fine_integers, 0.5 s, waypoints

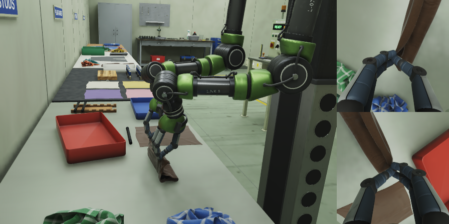R 433 -105 910, 31 9 -95, 93 -25 28, 0, tips 0 -3 145, 12 4 146, -12 4 148. L 434 73 911, 30 -10 -95, -93 -25 -27, 0, tips 0 5 146, 12 -1 147, -12 -4 148. Base. Camera 609 937 1316, -21 -93 -29, -98 21 4
43320,-10500,91039,23514,18450,4611,0,0,-263,14520,1152,438,14623,-1151,384,14785,43413,7328,91106,-23539,18507,-4562,0,0,528,14553,1151,-104,14695,-1152,-350,14786,0,0,0

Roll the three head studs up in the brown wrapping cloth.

41920,-10490,93111,22994,18132,5227,0,0,1931,13219,1152,-1249,13816,-1152,-1607,13695,41949,7333,93147,-22972,18184,-5131,0,0,-1679,13221,1152,1642,13751,-1151,1719,13707,-2,15,0
